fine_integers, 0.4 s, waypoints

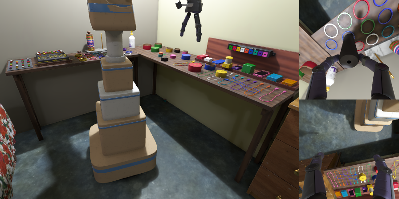R 306 -338 1035, 0 0 -100, 0 100 0, 126, tips 0 -74 146, 0 74 147. L 119 633 919, 4 19 -98, -98 22 1, 43, tips 0 30 146, 0 -30 146. Base. Camera -140 -1043 1142, 30 82 -49, 94 -33 3
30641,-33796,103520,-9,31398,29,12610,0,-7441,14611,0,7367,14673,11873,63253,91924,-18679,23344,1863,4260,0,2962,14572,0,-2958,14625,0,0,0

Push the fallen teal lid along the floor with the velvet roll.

30602,-33841,103514,-9,31403,16,12610,0,-7436,14613,0,7361,14675,11827,63210,92001,-18681,23346,1857,2780,0,1007,13965,0,3,13537,-11836,-3151,-1631
